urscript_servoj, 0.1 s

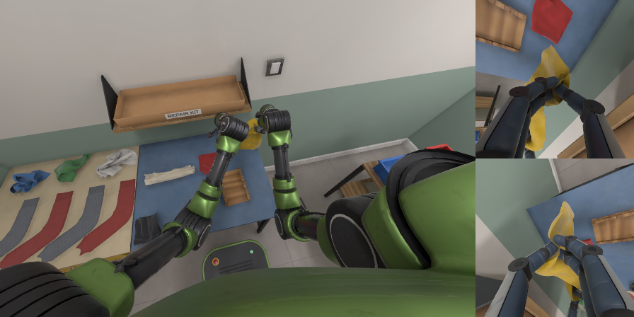R joints 3 9 120 -4 -68 -164, 615 -242 1077, 37 9 -92, -90 29 -34, 0, tips 0 -3 145, 12 6 147, -12 4 147. L joints -39 24 98 -44 -78 -125, 615 -85 1078, 37 -7 -93, 87 36 33, 0, tips 0 7 146, 12 -3 146, -12 -4 147. Torso joints 699. Base. Camera 101 -17 1690, 51 -12 -85, -23 -97 0
servoj([0.0542, 0.1552, 2.0921, -0.0703, -1.1897, -2.8577]) # right
rq_move(255) # right
set_thumb([0.000, -0.003, 0.145]) # right
set_index([0.012, 0.006, 0.147]) # right
set_middle([-0.012, 0.004, 0.147]) # right
servoj([-0.6825, 0.4217, 1.7047, -0.7594, -1.3671, -2.1757]) # left
rq_move(255) # left
set_thumb([0.000, 0.007, 0.146]) # left
set_index([0.012, -0.003, 0.146]) # left
set_middle([-0.012, -0.004, 0.147]) # left
set_torso([0.699])
set_base([0.000, 0.000, 0.0000])

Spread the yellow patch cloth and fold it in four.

set_thumb([0.000, 0.025, 0.127]) # right
set_index([0.012, -0.017, 0.134]) # right
set_middle([-0.012, -0.021, 0.133]) # right
set_thumb([0.000, -0.022, 0.127]) # left
set_index([0.012, 0.019, 0.134]) # left
set_middle([-0.012, 0.021, 0.133]) # left
set_base([0.000, 0.000, 0.0002])
